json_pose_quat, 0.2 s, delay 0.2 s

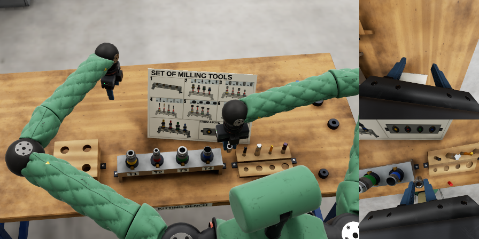R 502 43 967, 0 0 -100, 10 -99 0, 24. L 802 477 952, 0 0 -100, 97 -23 0, 65. Base. Camera -387 272 2426, 57 -3 -82, -5 -100 0
{"right": {"position": [0.502, 0.043, 0.967], "rotation": [0.002, 0.999, 0.050, -0.001], "gripper": 0.024}, "left": {"position": [0.802, 0.477, 0.952], "rotation": [0.002, 0.785, 0.620, 0.000], "gripper": 0.065}, "base": [0.000, 0.000, 0.000]}

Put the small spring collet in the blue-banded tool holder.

{"right": {"position": [0.508, 0.115, 0.985], "rotation": [-0.001, 0.999, 0.051, 0.000], "gripper": 0.001}, "left": {"position": [0.803, 0.478, 0.952]}, "base": [0.000, 0.000, 0.001]}
